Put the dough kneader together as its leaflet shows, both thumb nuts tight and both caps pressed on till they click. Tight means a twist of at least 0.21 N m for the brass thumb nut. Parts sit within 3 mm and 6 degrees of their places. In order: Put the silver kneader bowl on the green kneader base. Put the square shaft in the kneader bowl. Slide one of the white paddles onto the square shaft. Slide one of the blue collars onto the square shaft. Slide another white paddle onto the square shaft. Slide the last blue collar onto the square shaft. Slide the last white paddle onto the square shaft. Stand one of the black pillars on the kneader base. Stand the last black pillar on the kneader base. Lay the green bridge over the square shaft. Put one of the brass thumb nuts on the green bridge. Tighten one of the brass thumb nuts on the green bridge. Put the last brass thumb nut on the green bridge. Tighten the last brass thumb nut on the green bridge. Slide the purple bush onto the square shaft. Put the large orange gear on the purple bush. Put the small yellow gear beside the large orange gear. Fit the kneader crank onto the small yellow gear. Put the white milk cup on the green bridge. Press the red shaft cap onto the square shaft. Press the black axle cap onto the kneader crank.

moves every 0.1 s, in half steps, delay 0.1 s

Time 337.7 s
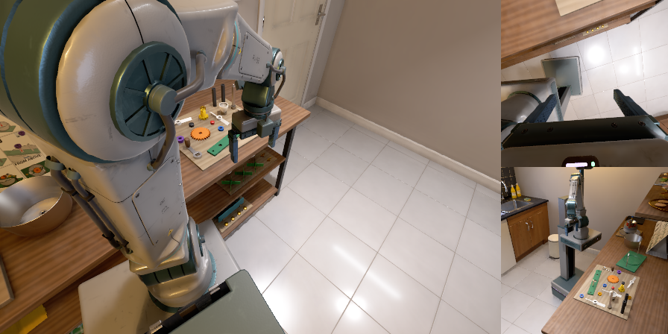C548 R507607361499600500584501555110e477516285

hold
B499500498
B498500492
B496500484
B493500475
B490500467
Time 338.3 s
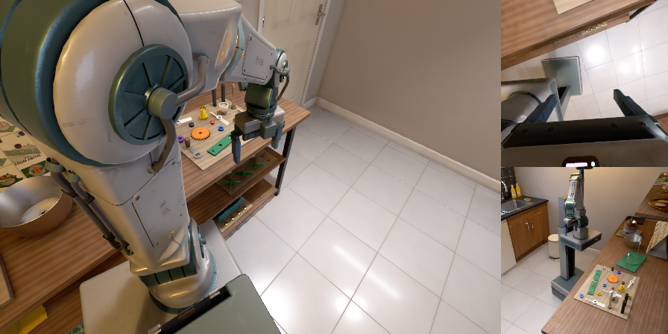C548 R511607358499600500586501552110e478516283

R502500498 B488500459
B486501452
B484501445
B482501440
B481501435
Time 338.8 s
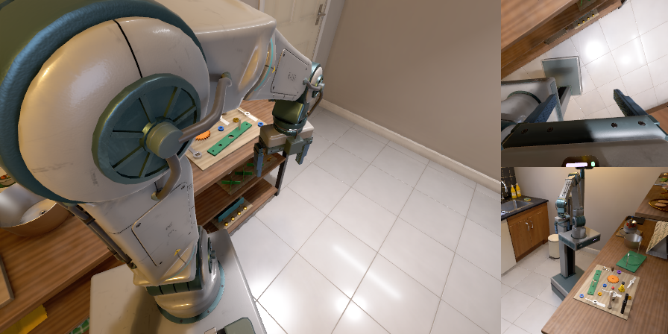C548 R527607344499600500593501536110e481516276

B479501429
B478502423
B476502419
B475502416
B475502415
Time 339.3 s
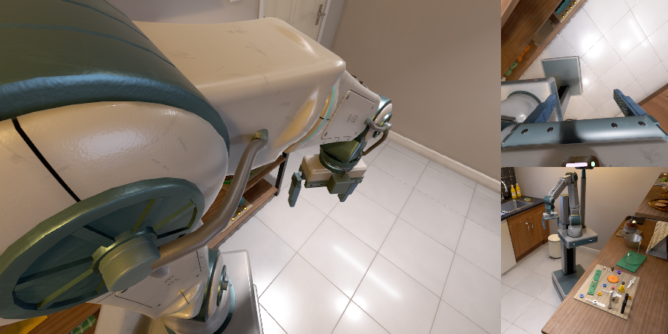C548 R547607317499600500600501510110e484516264

R499500498 B474502412
B474502411
B474502411
B474503411
B474503413
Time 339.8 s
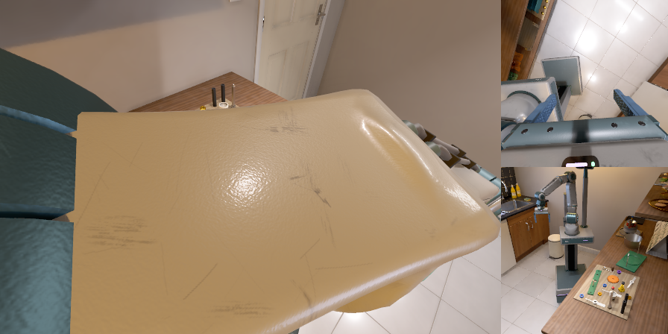C548 R559607281499600500598501478110e483516250

B475502416
B476502421
B477502422
B478502425
B480502431
